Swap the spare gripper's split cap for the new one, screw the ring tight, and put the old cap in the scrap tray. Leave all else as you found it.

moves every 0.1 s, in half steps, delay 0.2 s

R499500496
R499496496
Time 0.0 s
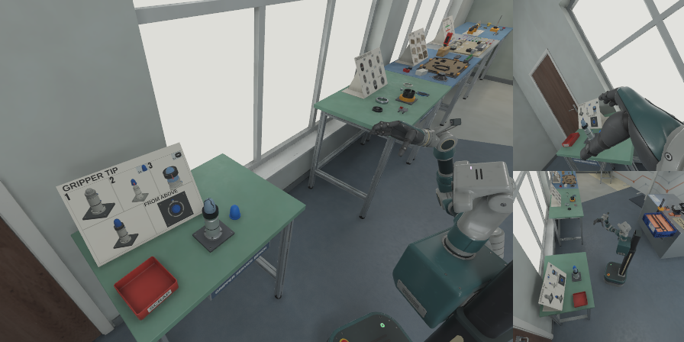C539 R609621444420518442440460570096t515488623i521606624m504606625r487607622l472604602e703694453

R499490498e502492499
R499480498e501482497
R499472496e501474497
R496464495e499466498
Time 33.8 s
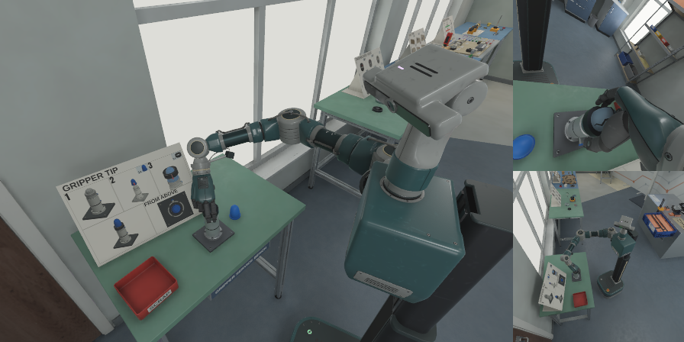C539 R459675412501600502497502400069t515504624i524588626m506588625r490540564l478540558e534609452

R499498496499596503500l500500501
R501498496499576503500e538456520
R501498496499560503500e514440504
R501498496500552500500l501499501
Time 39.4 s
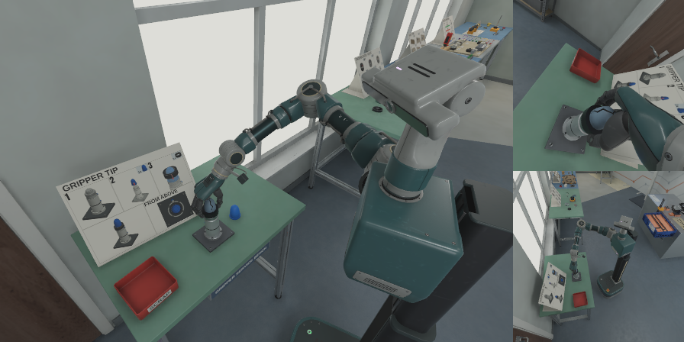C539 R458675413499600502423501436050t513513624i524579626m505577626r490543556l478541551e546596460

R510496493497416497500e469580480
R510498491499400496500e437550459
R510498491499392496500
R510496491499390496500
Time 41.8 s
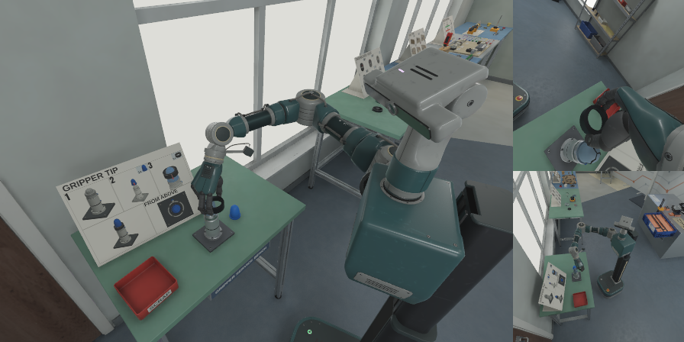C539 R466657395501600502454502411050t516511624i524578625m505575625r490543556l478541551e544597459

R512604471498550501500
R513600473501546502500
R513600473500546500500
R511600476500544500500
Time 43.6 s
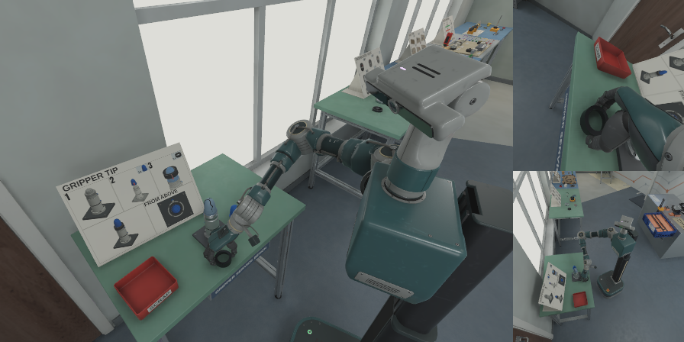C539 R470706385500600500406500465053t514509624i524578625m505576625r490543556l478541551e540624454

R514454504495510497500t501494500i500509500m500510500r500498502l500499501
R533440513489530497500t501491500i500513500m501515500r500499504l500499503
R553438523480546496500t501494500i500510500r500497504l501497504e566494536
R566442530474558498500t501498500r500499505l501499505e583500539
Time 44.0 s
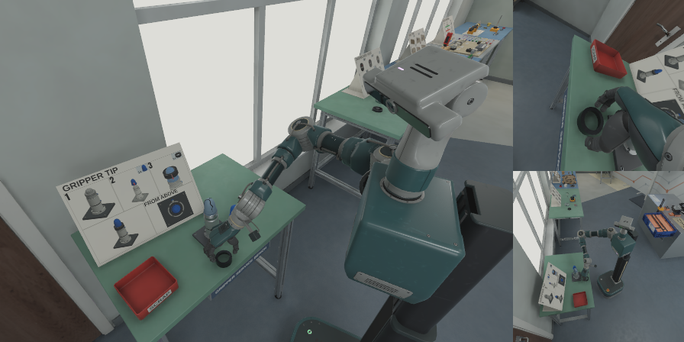C539 R473698386501600496403500475069t514503624i524588625m506587625r490542558l478540552e544622457

R565444532471564501500r500500504e590506535
R560446532470568503500t500501500r500500504l500500502e591510528
R549444535470570505500r500500502l500500502e582506521
R533440538470570511500r500500502e569500514
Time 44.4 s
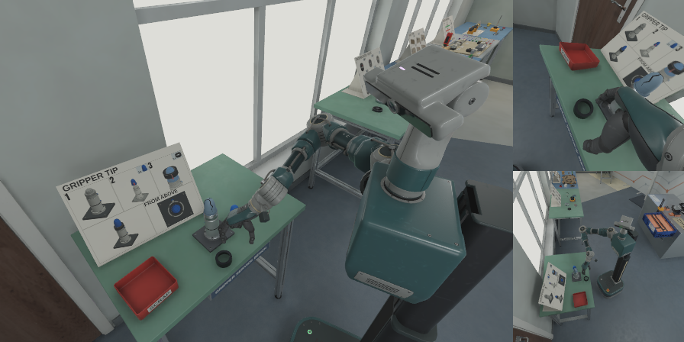C539 R485687392496597478401499514077t515501624i524592625m506593625r490541563l479539557e558622464

R513440540471572515500r500500502l500500502
R490442541474572518500
R471444541479568521500
R458446538482566522500
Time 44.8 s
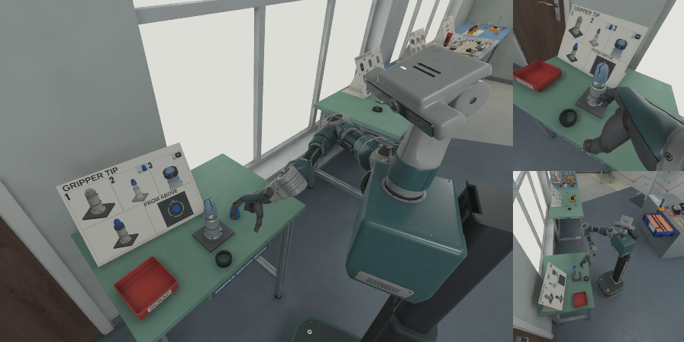C539 R490674400471589465422500563076t515501624i524592625m506593625r490541566l478539559e573623467

R451448538484564524500e452514488
R450452534489560524500e443516484
R452464528494550521500e442518481
R458488513496532514500e454518481
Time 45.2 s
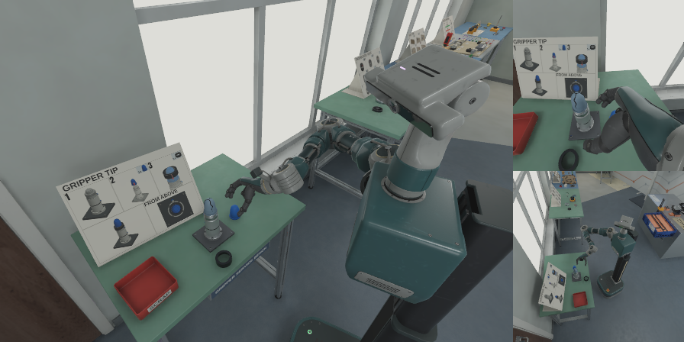C539 R479662410442578475461500592076t515501624i524592625m506593625r490541566l478539560e567627465

R468502504499516509500
R485506498
R499502496502502499500
R503500495
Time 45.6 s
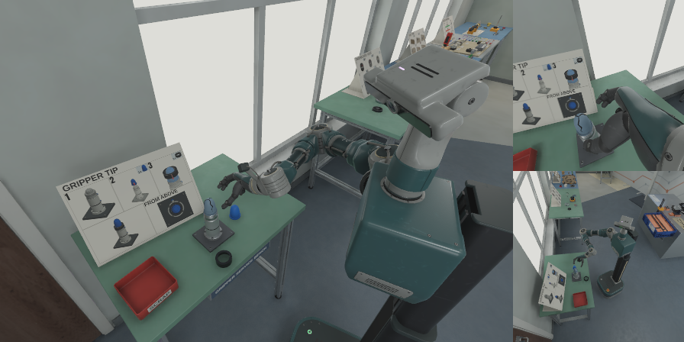C539 R470659414431571487481500598076t515501624i524592625m506593625r490541566l478539560e557630461

hold
hold
R486512496t500503500i500498500m500498500
R471526494t500509500i500493500m500493500
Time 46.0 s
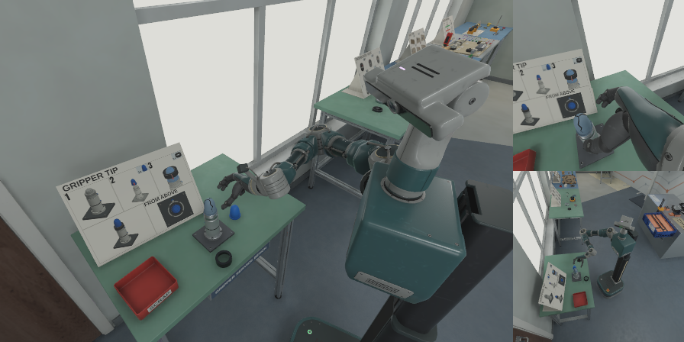C539 R471659413431572487481499598076t515501624i524592625m506593625r490541566l478539560e557631461

R460536492t500513500i500488500m500488500
R458538492t500513500i500488500m500488500
R462534493t500511500i500488500m500488500
R473526494t500505500i500493500m500493500e484508488
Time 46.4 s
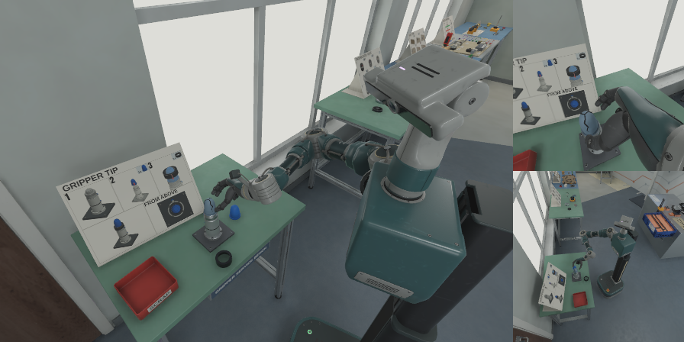C539 R464665413431572487481500598056t515512624i524583625m506583625r490541566l478539560e553633458

R486514494t500503500i500498500m500498500r500500499l501500499e490500495
Rt500499500i500498500m500498500r500499500l501500500
Rt500503500i500497500m500496500
Rt500501500i500499500m500499500
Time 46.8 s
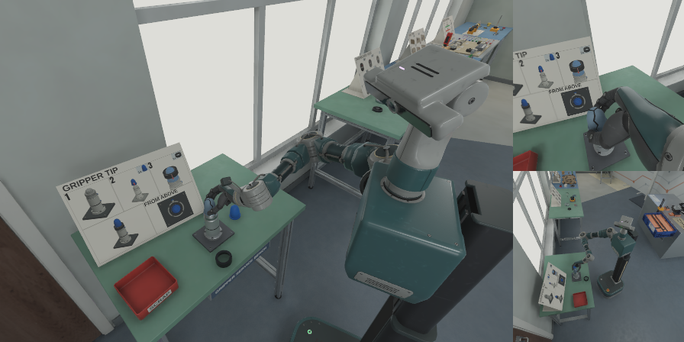C539 R459670412431572487481499598040t515519624i524574625m506575625r490541566l479539559e550636456

Rt500505500i500498500m500498500r500500499
Rt501509499i499496499m500497499r500500497l500500498
R501494497t501511498i499495499m500495499
R501474497m500495498r500500497l501500497
R498452492t500510498i500495499m500494498r500500497
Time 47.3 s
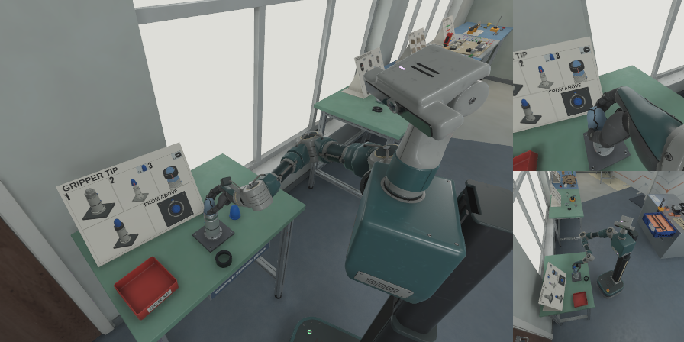C539 R459670412431572487481499598035t515522624i524571625m506572625r490540564l479539558e550635456

R485446465500496500500t500509498r500500497l501500497
R471456434500490500500t500508499m500494499r500500497e443488472
R459486408500488500500r500500497l500500498e429500455
R454520401500486500500i499496500m500495499r500501497l500500498e435518445
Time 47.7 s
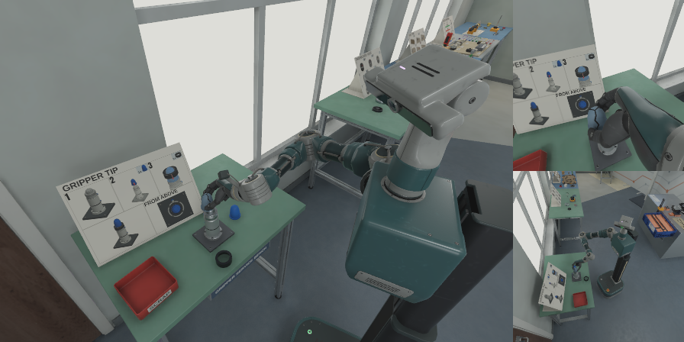C539 R456660405432572485478500598034t515522624i524570625m506572625r491539560l480539555e543633453

R461564414500488500500t500508499i499497500l500501498e456536447
R471602434500492500500t500507499i500498500m500497499e477550453
R476618445501492502500t500505499i500499499r499502500l500501500e485554452
R478620448501492502500t500504499m500498499r499502501e489554451
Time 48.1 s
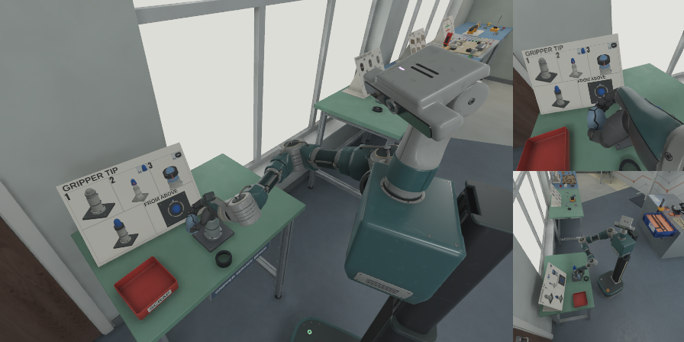C539 R447672387434572479470500595034t515522625i524570625m506572625r491540558l479540552e532639441

R481614453500494500500t500503500i500499500r499501502l500500502e493550452
R486604462500496500500t500504499r500500502e505554455
R493582479t501508499i500497500m500496499r500500501e516554466
R500558494500498500500r500500499l500501499e519540479
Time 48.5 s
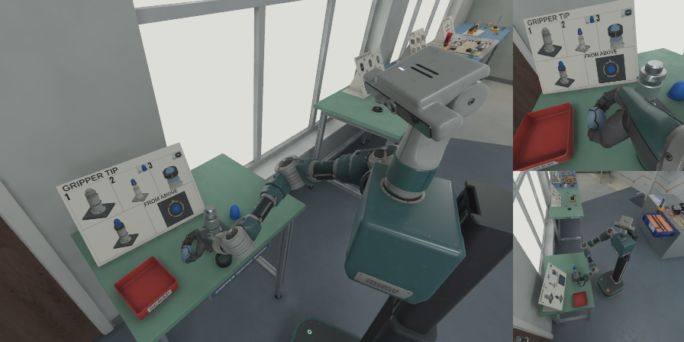C539 R443696377434572477466499594035t515521625i524570625m506572625r490542559l479540554e530651431

R502530499t500507499
Rt500506499
Rt500505499
Ri499498500m499497500r500500501l501500501
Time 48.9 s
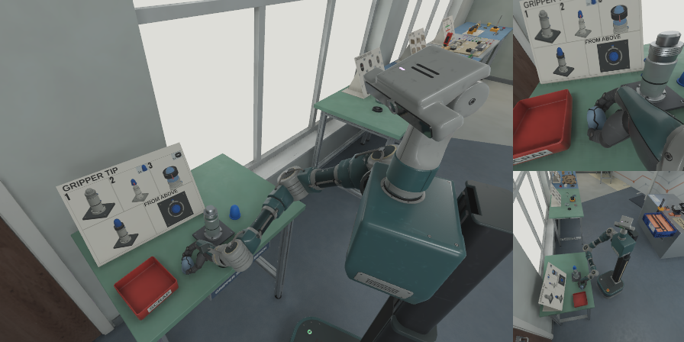C539 R442704376434571476465499594034t515522624i524570625m507572625r490542559l478541553e533656428

Rt500503500i499499500m500498500
R502504499500502500500t500501500i500499500m500499500r500501500l500499500
Rt500499500i501500500m501500500r500500499l500500499
R501502497i500501500m500501500
R501496497t500499500i500502500m500502500
R508478500t500498500i500503500m500503500
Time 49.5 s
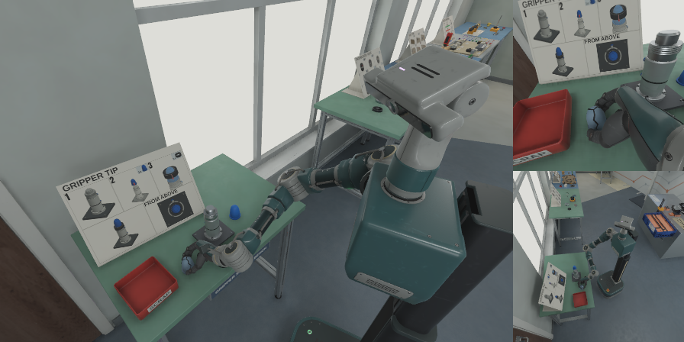C539 R442704376434571476466499594036t516520625i525571626m507573625r490542559l478541553e533656428

R518454503t500495500i500507500m500506500r500500501l500500501
R532436503t499490500i500512500m500511500r500500502l500499504e505480528
R550432499500506500500t499486500i499515500m499514500e504480526
R578444488500514500500t500486500i499513500m499512500r500500502l500500503
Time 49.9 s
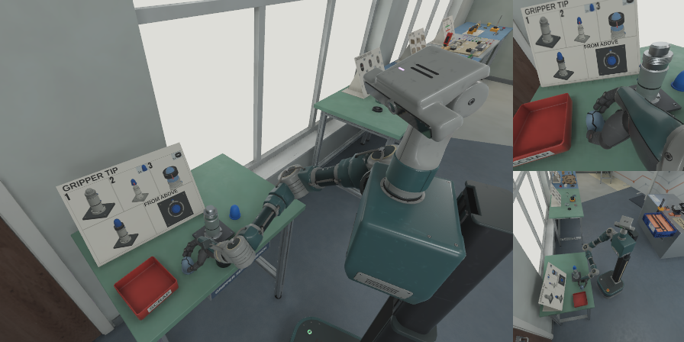C539 R445698377434571476466499594046t516517625i524577626m507578625r490542559l478541553e533655429

R602460483501520497500t500491500r500500502l500500502e534542489
R609474508501524497500m500503500r500500502e565566488
R599484542500524500500r500500502e590566501
R574494584500520500500r500500502l501500501e605546526
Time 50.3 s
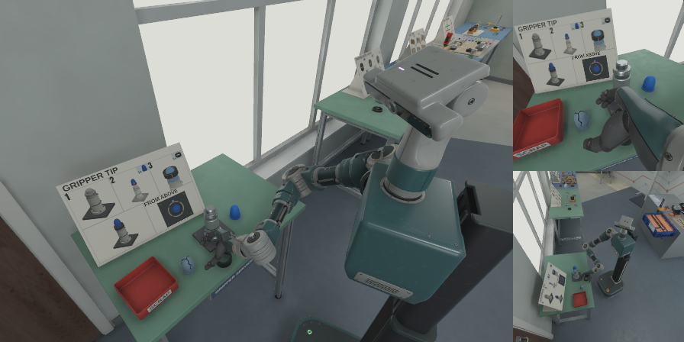C539 R462686376433572483476500597075t515502625i523592626m506592625r490542562l478540558e537657432

R549502610502514499500r500500502
R536506623502512499500
R534506621502512499500r500499501l500499501e584460574
R533506620500510500500r500499501e583450571
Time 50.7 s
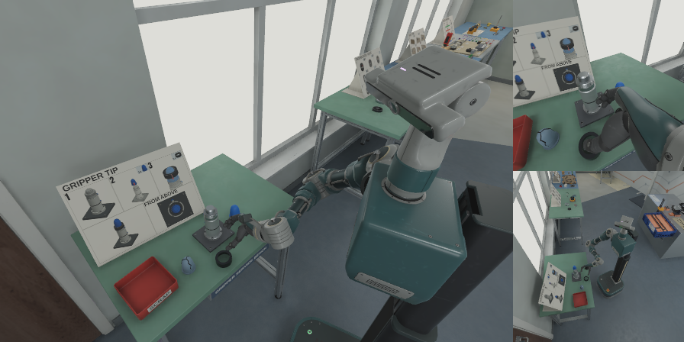C539 R477685396431572492489500599076t515501625i523592626m506592625r490542564l479540559e557665438

R533504618500510500500e582444562
R533504613502510499500r500499501e577444551
R527504600502510499500e567450540
R514512571e543466524
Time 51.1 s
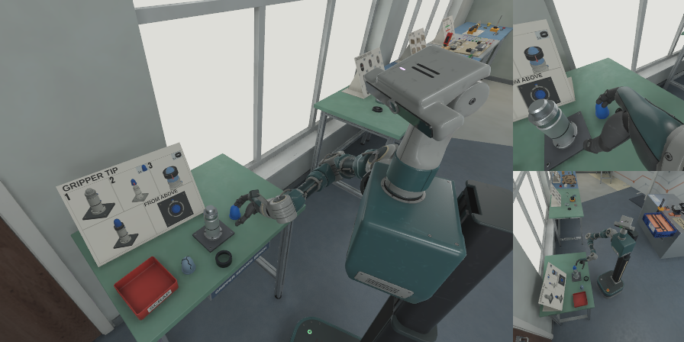C539 R483687422431573498496500600076t515501625i523592626m506592625r490541565l478539560e575655452

R502520539500504500500e520484511
R498514515
hold
hold
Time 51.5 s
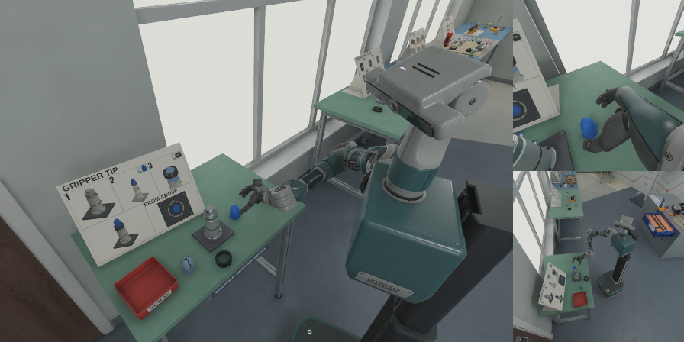C539 R486690436431573501500500600076t515501625i523592626m506592625r490540566l478539560e585648458

hold
R491514497t500504500i500496500m500495500
R480532498t500510500i500491500m500489500
R474544498t500511500i500490500m500488500
R472548498t500510500i500490500m500488500
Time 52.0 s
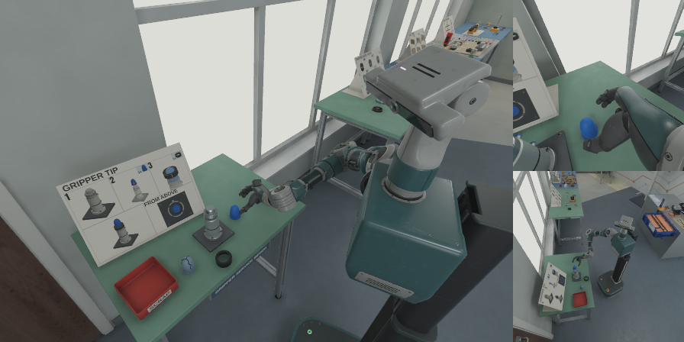C539 R484693436431573501500500600071t515503625i523589626m506589626r490540566l478539560e584650457

R477544499t500509500i500489500m500488500
R482534497t500509500i500490500m500495500
R491518497t500508500m500496500
Rt500502499i500497499m500496499
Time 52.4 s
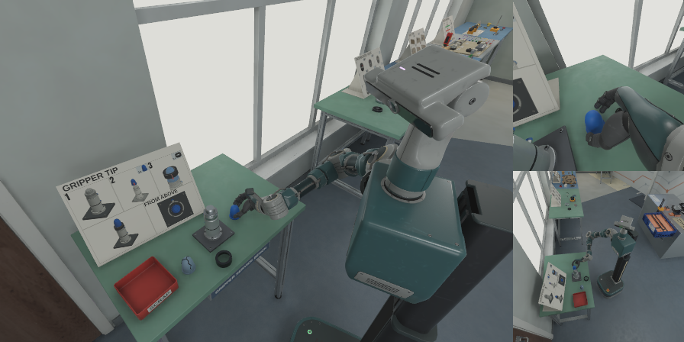C539 R479702436432573501500499600043t515516625i523575626m506573626r490540566l478539560e580655453

Rt500505499i500495499m500493499r500501498l501500498
Rt500509498i500494499m500492498r500500497
Rr500500497l501501497
Rt501510498r500500497
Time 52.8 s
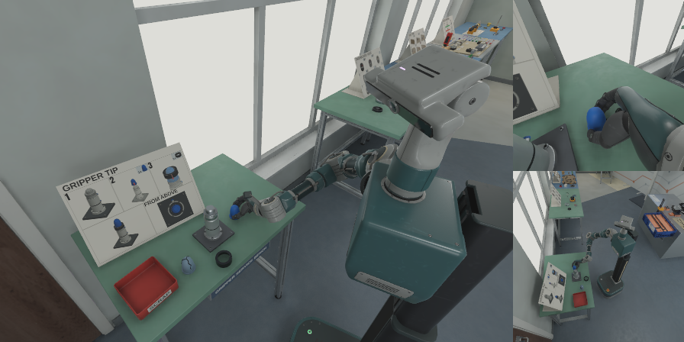C539 R478704436431573501500500600035t515520624i523570625m506571625r490540566l479539559e580655453

R501494497t500507499i500498500m500495499r500500497l501500498
R507472496t500504500r500500497l500500498e502484512
R512446492t500503500i500499500m500496500l500500498e505476517
R518420471500494500500t500502500m500497500r500501499l500501499e506472519
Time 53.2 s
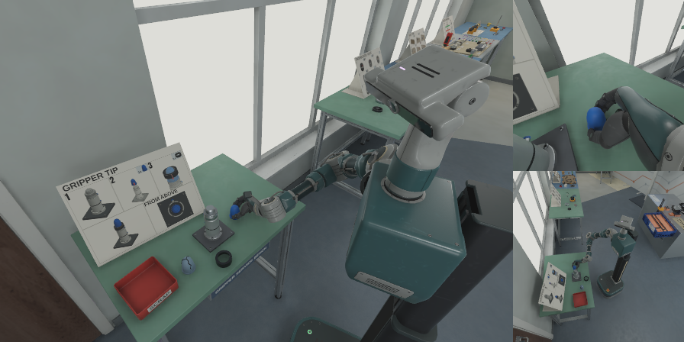C539 R478703436432573501500500600032t515521624i524568625m506569625r490540561l479540556e580654454

R521400447500488500500t500502500e501476516
R514392431500486500500t500501500m500498499r500501501l500500501e485482511
R500392425500482500500i500501500r500500502l500499502e463488503
R474394431500482500500t500501500r500500503l500499503e439490498
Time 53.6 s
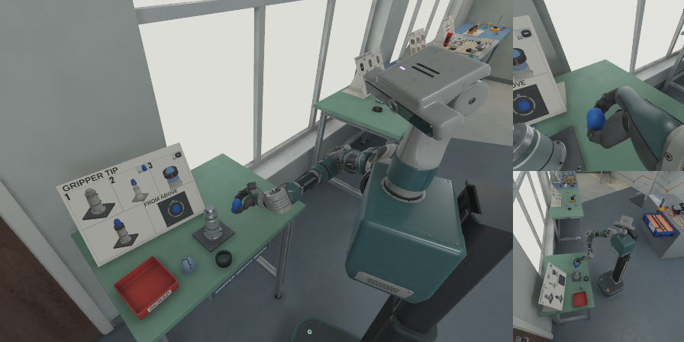C539 R482685429431573497495500600033t515520625i524568625m506569626r490541560l479540554e579649457

R455404443500484500500e424490492
R445434458500488500500r499500502e429492489
R450466474l500500501
R471486488t500501500r500500501
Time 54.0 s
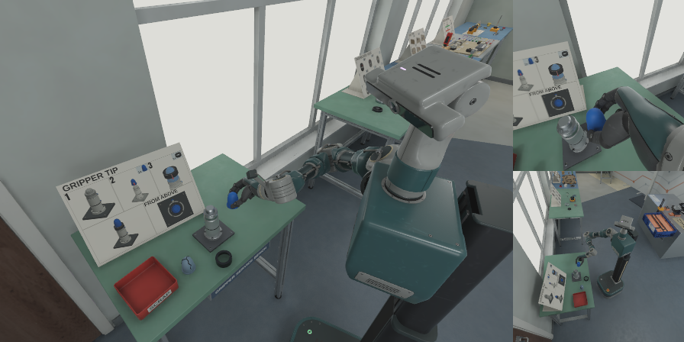C539 R475664416432573489483500599035t515519625i524568625m506569626r490541563l479539557e564648455

Rr500500501
Rl501500501
hold
R497500497
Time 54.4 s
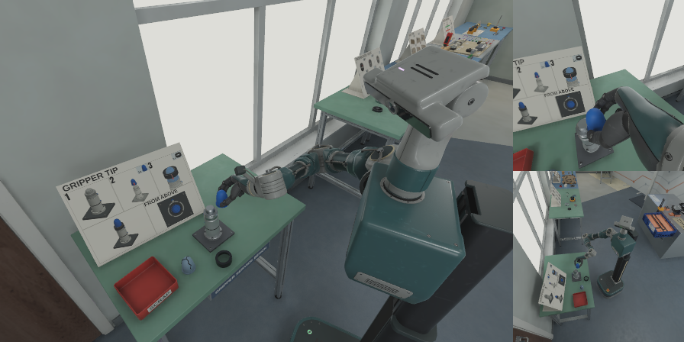C539 R470661413433573488482500598035t515518625i524568625m506569626r490541564l478539558e560648454

R477502495
R460504492
R451510490
R453518492
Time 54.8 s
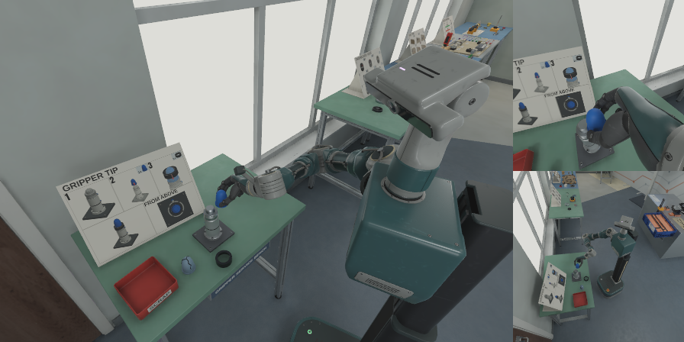C539 R468661413432573488482500598035t515518625i524568625m506569626r490541565l479539559e559648453

R471524494e489504491
R491528497e504504499
R501530497
R503528497
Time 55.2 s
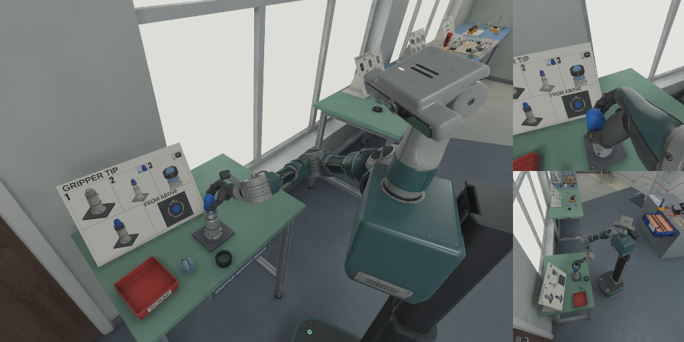C539 R459665412433573488482500598035t515518625i524568625m506569626r490541565l479539559e553650449

R501518497
hold
hold
Rm500498500
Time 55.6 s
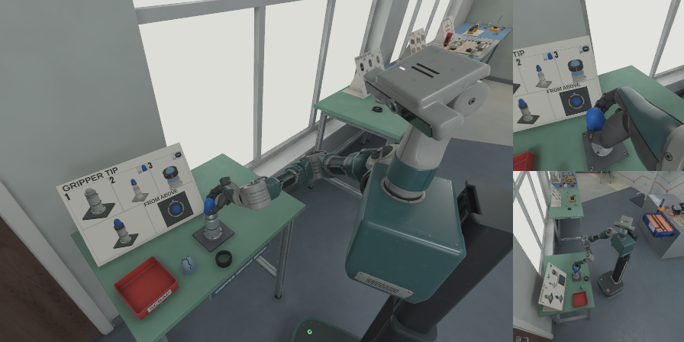C539 R459671412432573488482500598036t515518625i524569625m506569626r490541565l479539559e555651449

Rm500499500
R501500496500498500500t500501500
Rt500499500m500500499
R501500497500498500500t500498500i500501500m500501500
R503496497t500498500i500503500m500502500
R515482500t500497500i500503500m500503500
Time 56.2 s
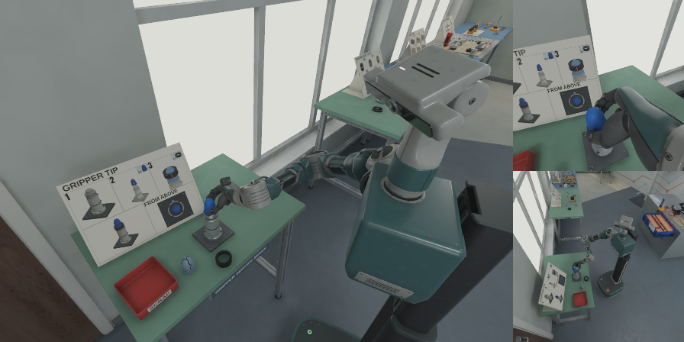C539 R459671412433573487481500598037t516517625i524569625m507570625r490541565l479539559e555651449

R527464500t500495500i500508500m500507500
R535444499501496497500t500491500i500512500m500512500r500500501e509472522
R536428495504486492500t500488500i500516500m500515500l500500501
R526420482507468481500t500486500i500516500m500516500
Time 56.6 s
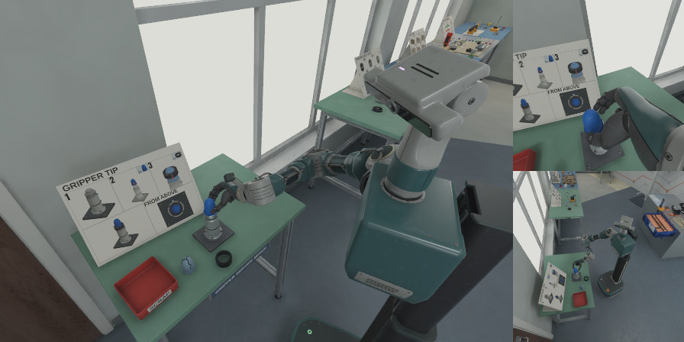C539 R463666412433573487480500598048t515513625i524576626m507576626r490541565l479539559e557650451

R513420467509452474500t500491500
R503424455514440471500t500497499e471430520
R500432452518436469500e467430516
R498462448522432470500
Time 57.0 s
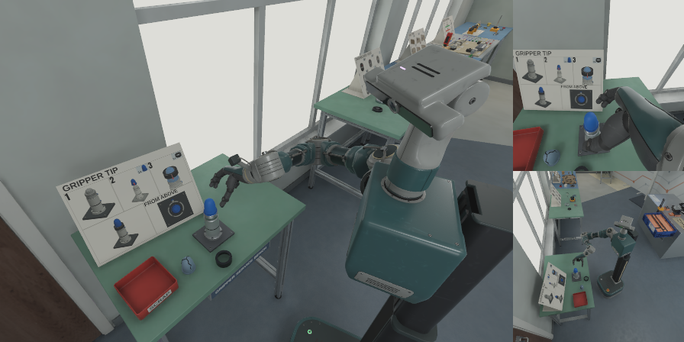C539 R468650408449583475455499589080t515499625i524593626m507594626r490541566l479539560e555640456

R500502446527430473500
R501548449527438479500
R501580458523448487500
R501600464522456489500
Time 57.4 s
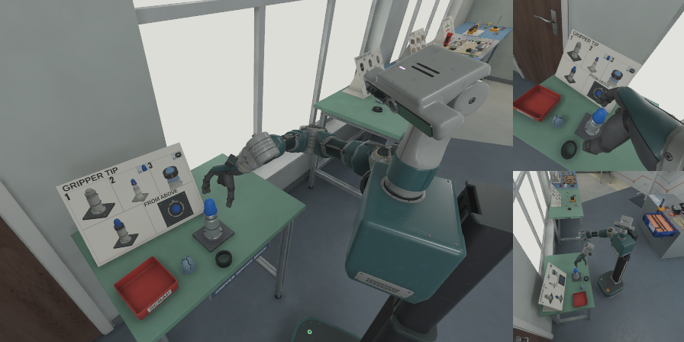C539 R469648396485596475415500552079t515499624i524594626m507594626r490541566l479539560e547629457

R502604466520460492500e501528489
R502606466521462493500e501528489
R503606468520462496500e500530487
R503604470518464498500e502532485
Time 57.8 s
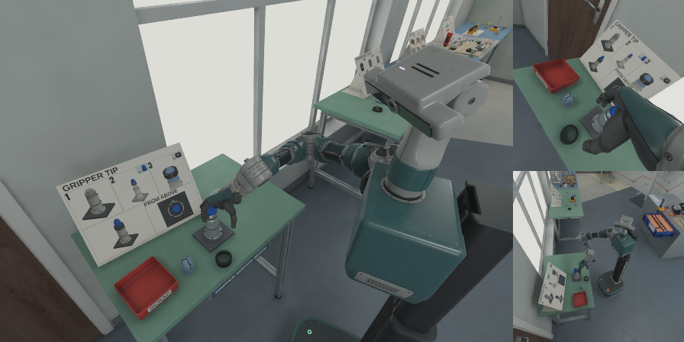C539 R470670389498599488403501523079t515499624i524594626m507594626r490541566l479539560e547635454

R504594472516468499500e499530484
R504574480513480500500
R501554491506490500500
R501528496
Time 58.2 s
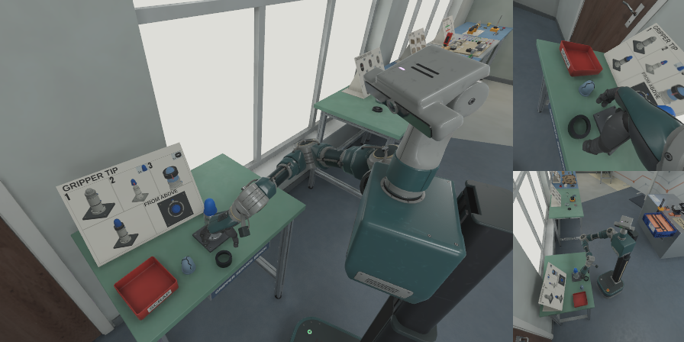C539 R470689385501600499400501501079t515499624i524594626m507594626r490541566l479539560e547640452

R501508497
hold
hold
R502514499t500506500i500496500m500496499
R502528499
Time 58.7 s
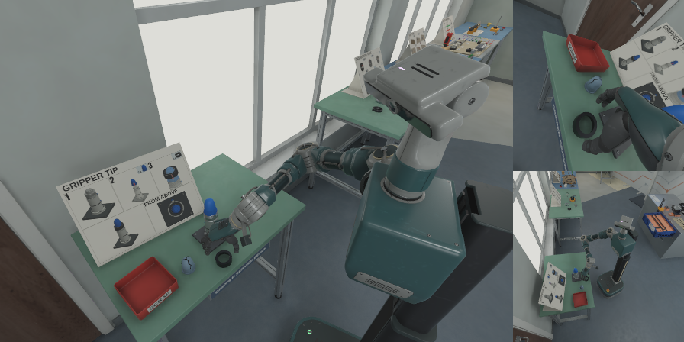C539 R471694384501600501400501499079t515499624i524594626m507594626r490541566l479539560e547644450

R502542499i500496500m500495500
R502548499t500503500i500499500m500498500
R502542499t500508500i500497500m500496500r500500499l500500499
R502530499t500502500i500499500m500499500r500500501l501500500
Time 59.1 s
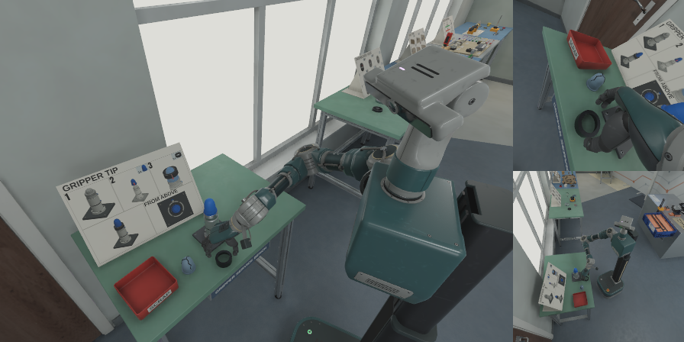C539 R471700384501600501400501499070t516505624i524590626m507590625r490541566l479539560e548646449

R499516498t499498500i500499500r500500501
R499506498l500500501
hold
Rt500498500
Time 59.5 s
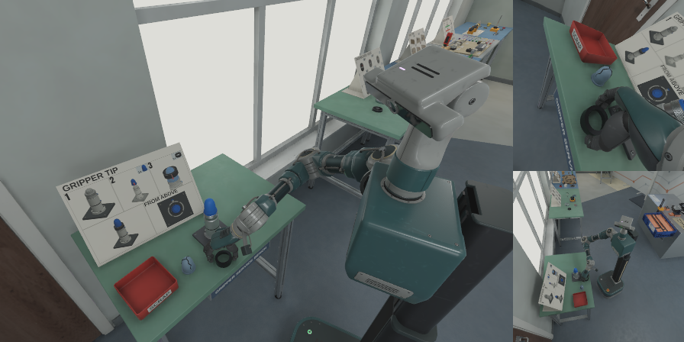C539 R471706385500600501400500499064t515508624i524588625m507587625r490541566l479539559e550649448

Rt500503500i500498500m500498501
Rt500509500i500492500m500492500
R503506497500498500500t500512500i500488500m500488500e499494504
Rt500505500i500499500m500497500
R502506499t501517498i499494499m499495499r500500497l501500498
Rt502528495i499490498m499491497l501500497
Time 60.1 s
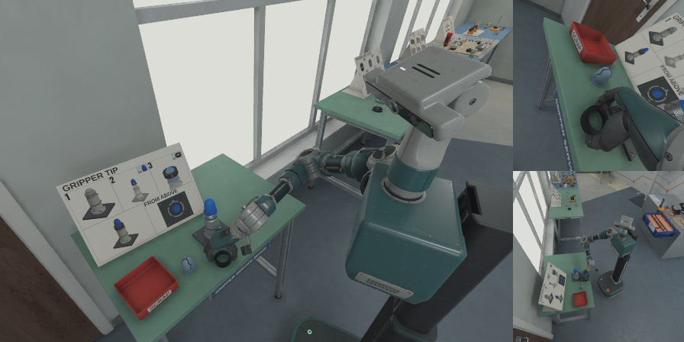C539 R471706384500600500400500498054t514511624i524580626m507579625r490541566l478539560e549648449

R500502500t503530494i499487498m500488497r500500497
R502480499t503530494i499485498m500486497r500500497l501500497
R503450501i498484498r500500497
R498414507500486500500t502529494r500500497l500500498
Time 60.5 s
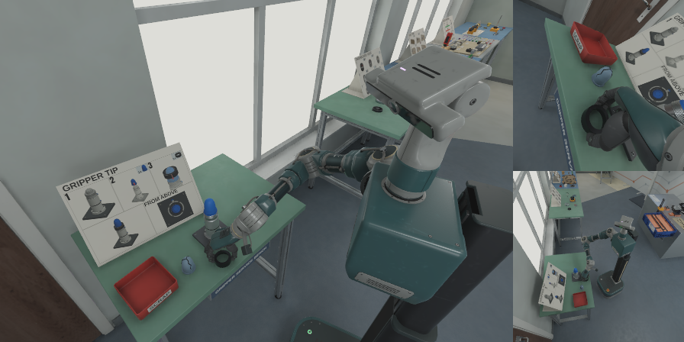C539 R471706385500600500400500498051t515514624i524580625m506579625r490541563l479539557e549648449

R494390514500472500500r500500497l500500498
R489380520500460500500e500414542
R489380524500454500500t502527494i499486498m500488497r500501497l500501498
R489378526500450500500t502527495l500501498
